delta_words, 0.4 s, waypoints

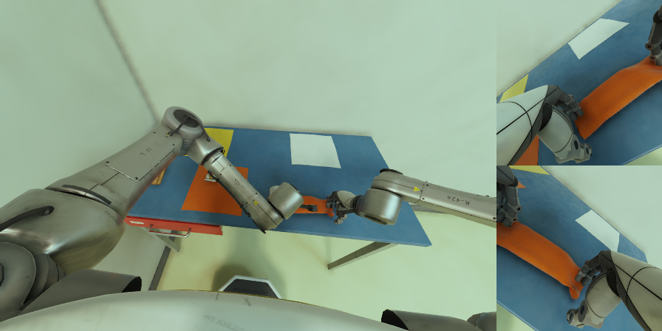R 335 626 275, 0 99 -14, 5 14 99, 53, tips 13 16 134, 25 85 136, 6 85 136, -11 86 132. L 121 626 294, -1 99 -15, -4 -15 -99, 53, tips 13 -16 134, 24 -85 136, 6 -85 136, -11 -86 131. Base. Head 6 50. Camera 795, 0 77 64, 100 0 0

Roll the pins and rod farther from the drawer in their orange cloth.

R up 7 away 4 tipaway 1 close 31t503516500i500483499m500482499r500482500 L right 1 up 7 away 2 tipaway 0 close 30t503484500i500517499m500518499r500518500 B500500500 E500500
